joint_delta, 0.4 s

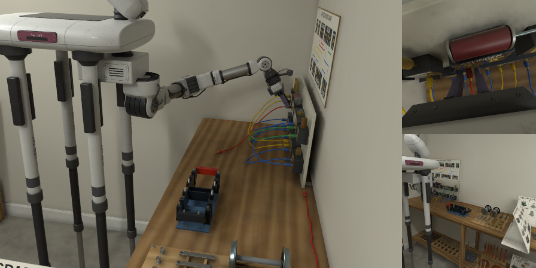R joints -77 86 69 69 95 74 12, 810 441 202, 57 0 -82, -2 -100 -1, 25. Torso joints 688. Base. Camera 668 -1312 717, -14 92 -37, 99 16 4

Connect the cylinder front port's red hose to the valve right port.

R483534481507455567535500 B500500500
